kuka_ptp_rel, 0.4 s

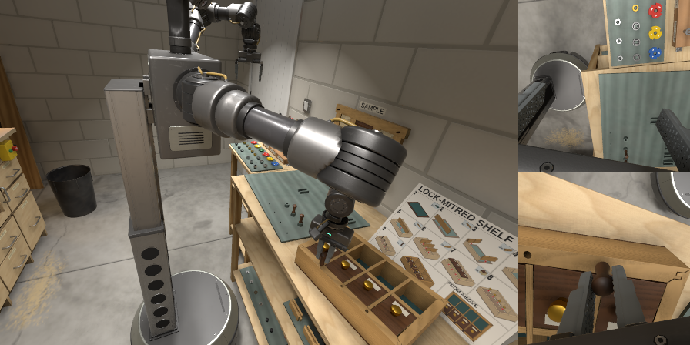R joints 87 68 -117 114 -63 -13 102, 379 -453 979, 0 0 -100, -52 85 0, 18. L joints 156 46 -137 111 -84 40 -150, 423 403 1372, 0 0 -100, 94 -33 0, 110. Torso joints 909. Base. Camera -40 -836 1519, 37 80 -47, 92 -38 8

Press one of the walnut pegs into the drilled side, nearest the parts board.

R: PTP_REL {A1 -1.59, A2 -0.50, A3 -0.18, A4 -1.32, A5 1.62, A6 -0.50, A7 -0.99}
R: GRIP(0.0)
L: PTP_REL {A1 -0.13, A2 -0.18, A3 0.06, A4 -0.12, A5 0.06, A6 0.05, A7 0.06}
